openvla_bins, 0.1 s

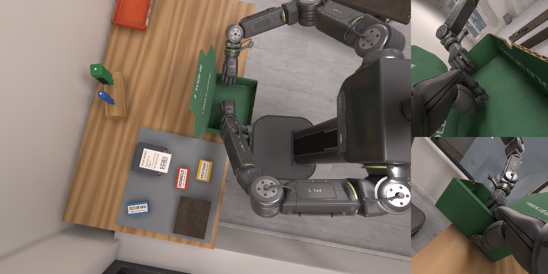R 115 -252 1065, -4 40 92, -5 92 -40, 5, tips 15 33 103, 18 50 103, 4 50 103, -10 49 101, -23 55 91. L 105 -127 1059, -2 -5 100, 0 100 5, 0, tips 12 -39 98, 21 -38 104, 3 -38 103, -11 -42 102, -23 -44 92. Base. Camera 1865, 2 -13 -99

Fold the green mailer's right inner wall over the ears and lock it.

128 128 128 122 128 127 2 128 128 128 128 128 128 128 128 128 128 128 128 128 128 128 128 128 128 128 128 128 0 128 128 128 128 128 128 128 128 128 128 128 128 128 128 128 128 128 128
